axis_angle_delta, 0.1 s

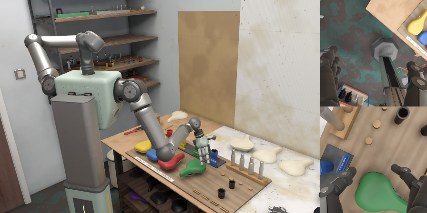R 341 -579 134, -4 -39 -92, -100 5 3, 67, tips 0 -43 145, 23 103 129, 0 42 147, -23 96 135. L 451 262 537, 0 0 -100, 0 -100 0, 126, tips 0 76 145, 23 -74 147, 0 -74 147, -23 -74 147. Base. Camera -1139 -769 1059, 88 29 -36, 29 -95 -5

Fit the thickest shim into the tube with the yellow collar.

right position: -4.5 -2.2 0.1; rotation: 0.99 0.12 0.05 0.7; gripper: 6.8; thumb: 0.0 0.0 0.0; index: 0.0 0.0 0.0; middle: 0.0 0.0 0.0; ring: 0.0 0.5 -0.4
left position: 0.0 0.0 0.0
base: 0.0 0.0 0.0
